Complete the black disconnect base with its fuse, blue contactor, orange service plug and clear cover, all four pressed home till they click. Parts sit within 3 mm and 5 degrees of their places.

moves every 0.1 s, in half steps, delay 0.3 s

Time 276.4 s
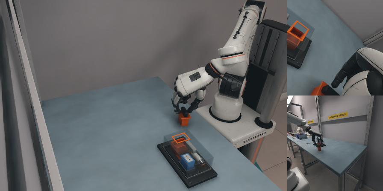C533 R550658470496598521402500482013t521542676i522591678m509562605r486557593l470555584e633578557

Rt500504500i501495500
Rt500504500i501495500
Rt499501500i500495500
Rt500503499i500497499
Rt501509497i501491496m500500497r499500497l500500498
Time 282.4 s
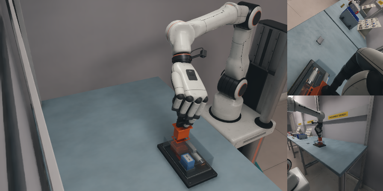C533 R540638425481598490540498408001t522549676i523581678m509564589r486560580l469559572e613574527

R501522502
R502528504
R502528504
R501522502
R501518502
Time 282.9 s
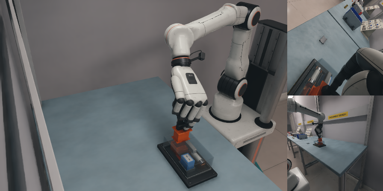C533 R540641425481598491543500410001t522549676i523581678m509564589r486560580l469559572e612574526

R501518502
R501516502
R501514502
R501512502
R499512503
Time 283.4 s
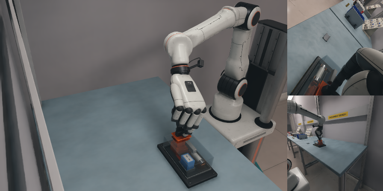C533 R541648425481598491543500410001t522549676i523581678m509564589r486560580l469559572e612574526

R500512504
R501512502
R500508500
R500502500
R501498502
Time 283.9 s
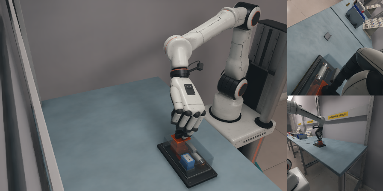C533 R540651425481598490543499410001t522549676i523581678m509564589r486560580l469559572e612574526

R501496502
hold
R501496502
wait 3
R501498502
R501500502t501512496i502489496
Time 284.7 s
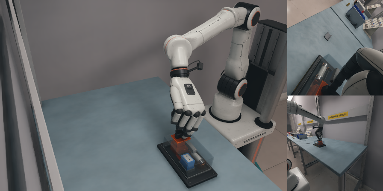C533 R540650425481598491543500410002t522549676i523581678m509564589r486560580l469559572e612574526

Rt500504499i500496499
Rt500499500i500501500
R501500502t500499500i500501500
Rt500499500i500502500
Rt500498500i499502500
Rt500495500i499507500m500499502r500499502l500499502
Rt500495500m500500503r500498506
Rt500498500m500498510r500498505l501497507
Rm500499506r500498509l501499505
Rm499499510l500499503
Ri499501500m499500507r500499506l500500502
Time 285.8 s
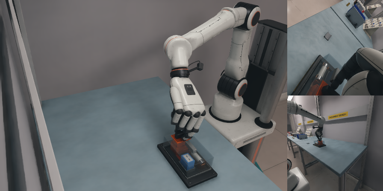C533 R541651425481598491543500410011t522543676i522588678m509563590r486559582l469558574e612574526

Rm499500507l500500502
Rr500500502l501500502
Rt499500500l501500502
R500496500t499497500i499505500l501500502
R501474502t500491500i499512500l500500502
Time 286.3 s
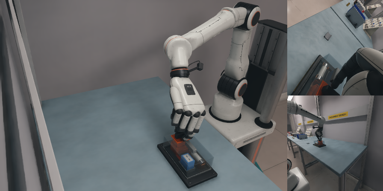C533 R541651425481598491543500410011t522543676i522589678m509561604r486557593l469556580e612574526

R501448502t500486500i499520500l500500502
R501420502t500483500i499521500l500499502
R501408502t500487500i500512500
R502416504i500503500
R501438502
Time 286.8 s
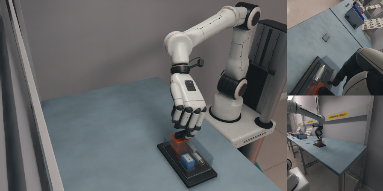C533 R541645425481598491543500410026t521534676i521601678m509562605r486557594l469556583e612574526

R499468503
hold
hold
R501500502
hold
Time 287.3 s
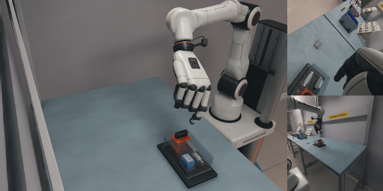C533 R541627425481598490543499410044t521521676i521612678m508562605r486557594l469555585e612574526

hold
hold
hold
hold
hold
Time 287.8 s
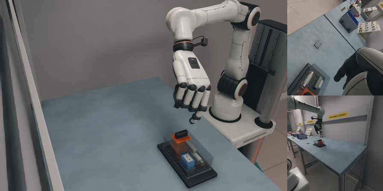C533 R541627425481598491543500410044t521521676i521612678m508562605r486557594l469555585e612574526

hold
hold
hold
hold
hold
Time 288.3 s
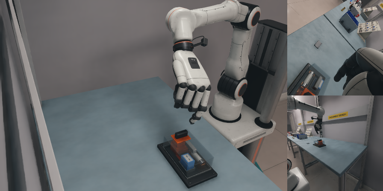C533 R541627425481598491543500410044t521521676i521612678m508562605r486557594l469555585e612574526

done
